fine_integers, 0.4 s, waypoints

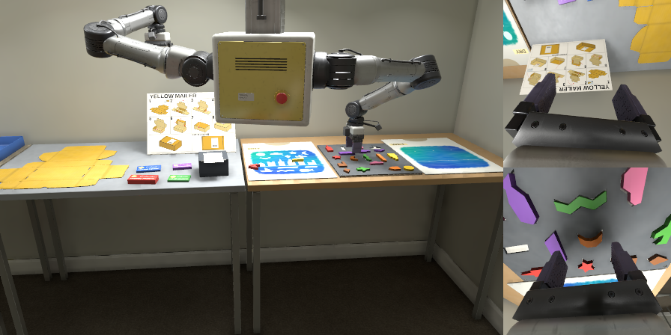R 438 -332 65, 1 0 -100, -96 -28 0, 73. L 366 515 446, 0 0 -100, 0 100 0, 94. Base. Camera -1267 -189 613, 92 17 -36, 18 -98 -1
43774,-33202,6516,-25094,18900,-101,7347,36618,51472,44641,9,-31414,-3,9400,0,0,0

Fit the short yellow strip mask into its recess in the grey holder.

39996,-18255,6649,-25486,18425,-43,2398,36589,51473,44674,9,-31413,2,9400,8,-2,-4
